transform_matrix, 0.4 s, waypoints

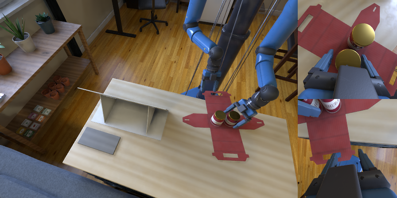R 322 25 44, 37 21 -91, 51 -86 0, 67. L 446 209 36, 42 -33 -85, -63 -78 -1, 86. Base. Camera 1037 71 847, -46 -33 -82, -55 83 -2
right matrix: 0.778 0.510 0.366 0.322 0.464 -0.860 0.213 0.025 0.423 0.004 -0.906 0.044; gripper: 0.067
left matrix: 0.657 -0.627 0.419 0.446 -0.532 -0.779 -0.331 0.209 0.534 -0.006 -0.845 0.036; gripper: 0.086
base: 0.000 0.000 0.000

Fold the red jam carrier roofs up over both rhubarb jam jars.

right matrix: 0.778 0.510 0.366 0.321 0.464 -0.860 0.213 0.025 0.423 0.004 -0.906 0.044
left matrix: 0.667 -0.620 0.413 0.437 -0.525 -0.785 -0.330 0.216 0.528 0.003 -0.849 0.064
